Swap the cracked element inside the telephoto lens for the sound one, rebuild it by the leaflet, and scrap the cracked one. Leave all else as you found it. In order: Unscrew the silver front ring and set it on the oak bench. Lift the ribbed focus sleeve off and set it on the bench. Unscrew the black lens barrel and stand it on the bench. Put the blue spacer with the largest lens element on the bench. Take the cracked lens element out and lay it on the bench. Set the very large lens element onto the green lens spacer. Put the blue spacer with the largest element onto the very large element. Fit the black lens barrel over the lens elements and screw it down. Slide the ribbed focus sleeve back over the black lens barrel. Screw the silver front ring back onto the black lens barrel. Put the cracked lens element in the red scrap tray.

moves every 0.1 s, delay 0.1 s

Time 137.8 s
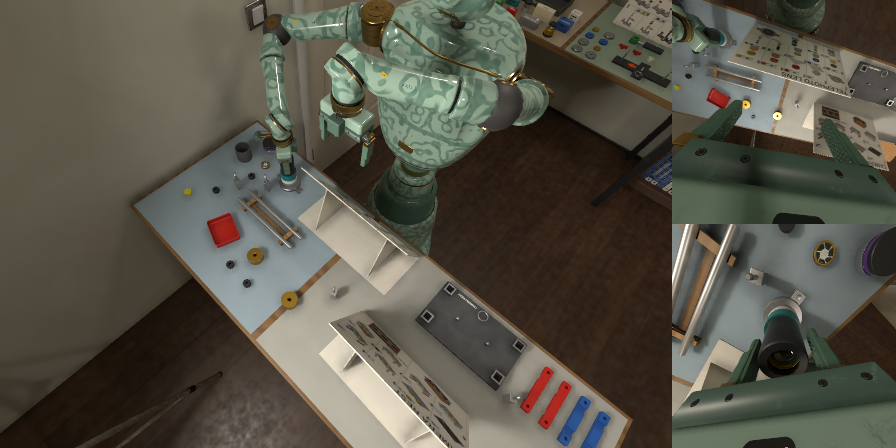C561 R455764452500600500478500598061e453676517 L504665388500600500575500434110e575623380

R501500500499445500500
R500500501499445500500e500499500
R500499500499445500500
R500499500499445500500
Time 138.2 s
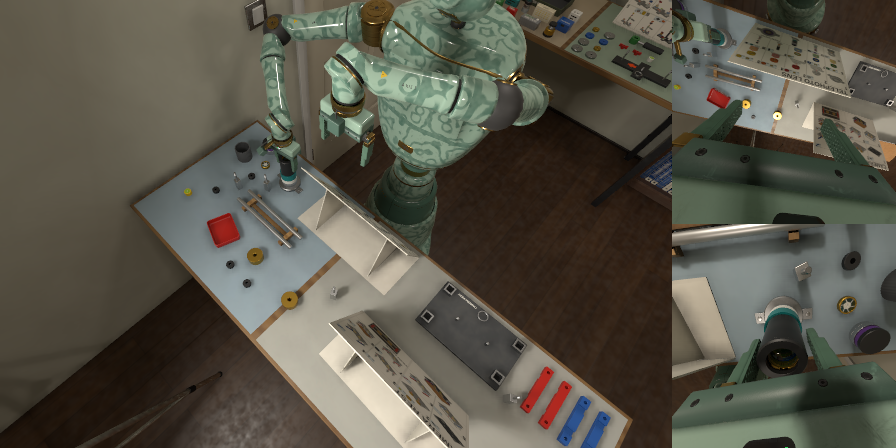C561 R455764452500600500414500550061e453677518 L504665388500600500575500434110e575623380

R501500501500447500500
R500500500500456500500
R500500500500467500500
R500499500499482500500
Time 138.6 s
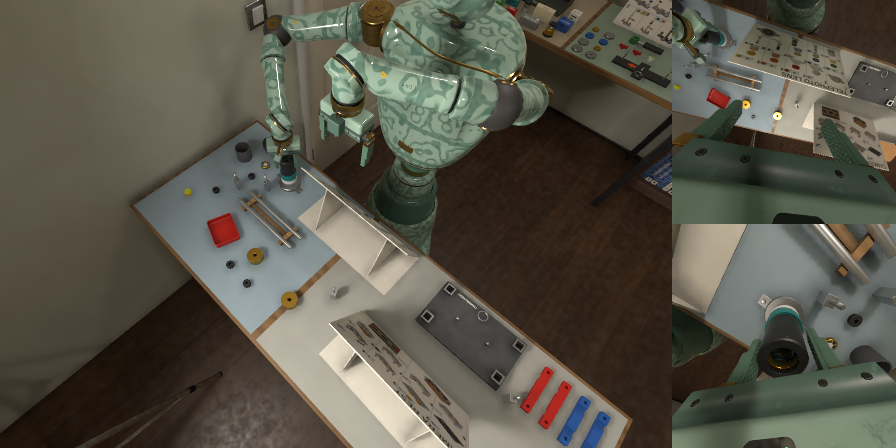C561 R455764452500600500402500482061e453677518 L504665388500600500575500434110e575623380

R501499500499494500500
R501500500500499500500
R500500500500500500460
R500499500500500500460
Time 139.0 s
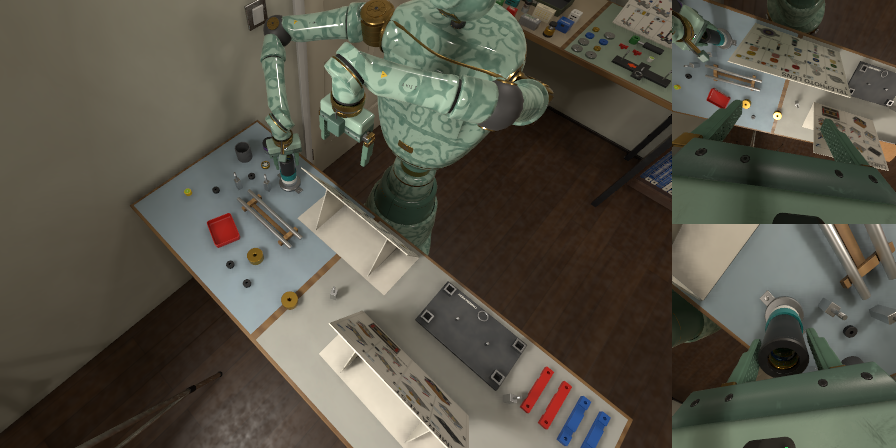C561 R455764452500600500404500471061e453678518 L504665388500600500575500434110e575623380

R500499501500500500460
R500499501500501500490
R500499500500503500490
R500499500501513499490
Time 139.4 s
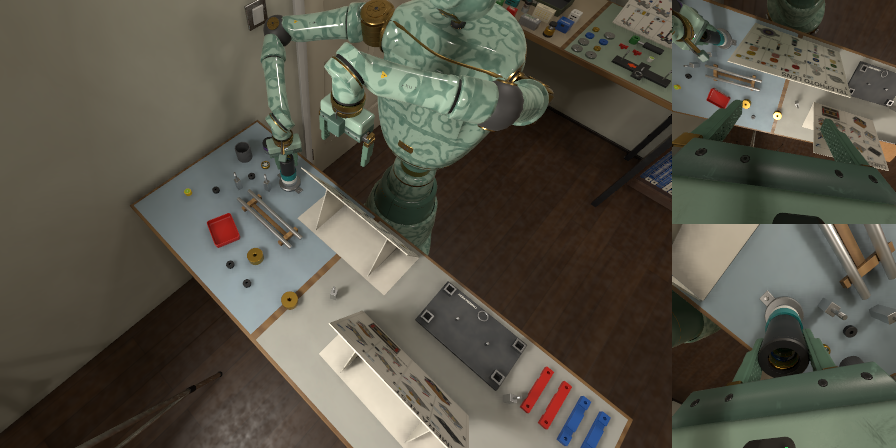C561 R456764452499600500404499472052e453678518 L504665387500600500575500434110e575623380

R500499500501525499500
R500499501501539499500
R500499501501550499500e499496498
R500499501501555499500
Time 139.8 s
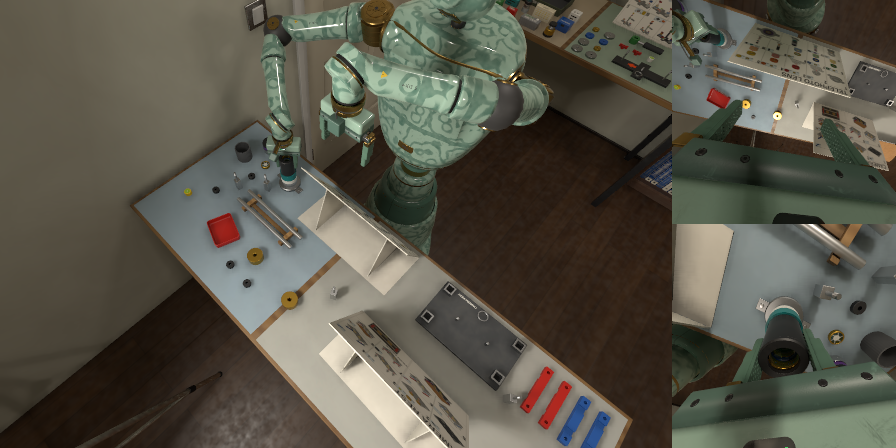C561 R456764452499600500401500516052e453678518 L504665387500600500575500434110e575623380

R500499501501556499500
R499499500501555499500
R499499500501555499500
R499499501501556500500
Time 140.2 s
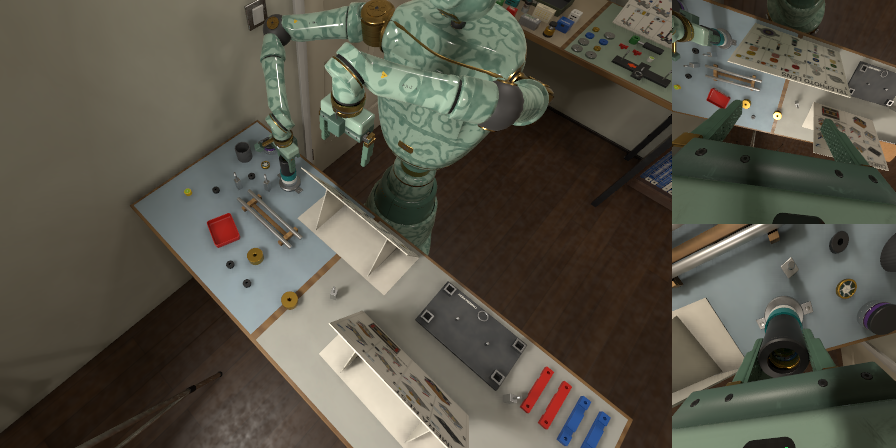C561 R456764451500600500444500583052e453677517 L504665387500600500575500434110e575623380

R499499501501556500500e499496498
R499499501501555500500
R499500501501555500500
R499500501501556500500
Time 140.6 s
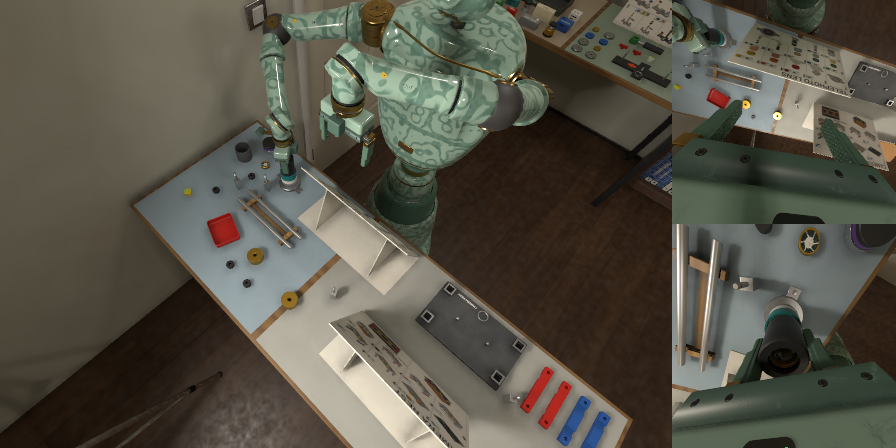C561 R456764451500600499522501597052e452676517 L504665387500600500575500434110e575623380

R499499502501556500500
R499499502502555499500e499496497
R499500502502555499500
R499500502502556499500
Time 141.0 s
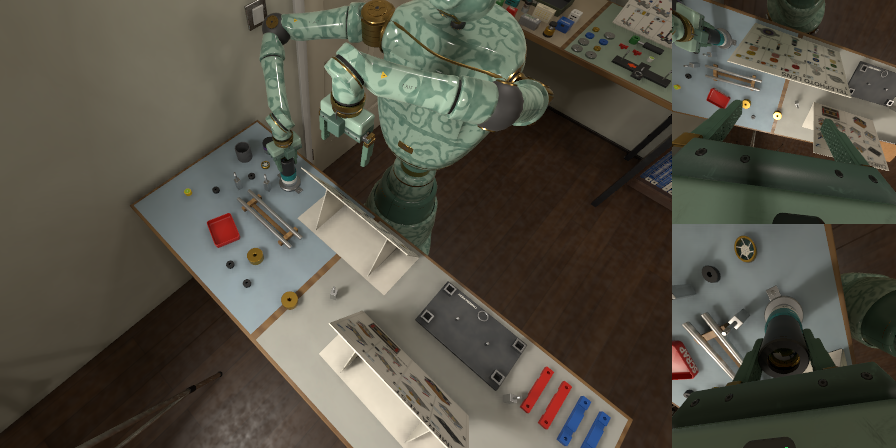C561 R456764451499600499587501550052e452675517 L504665387500600500575500434110e575623380

R500500502502556499500
R500500502501556499500
R500500502501555499500
R500500502501555499500e499496497
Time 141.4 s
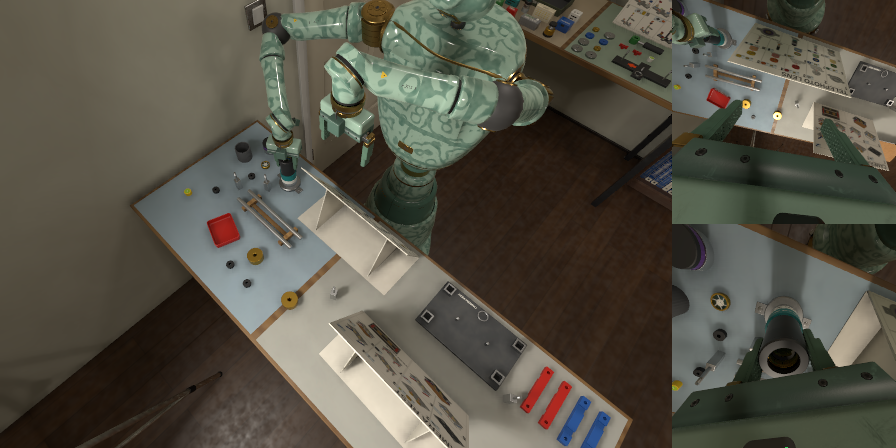C561 R455764451499600499595501470052e452675517 L504665387500600500575500434110e575623380

R500500502501556499500
R501500502501556498500
R501500502501555498500
R501500502501555499500
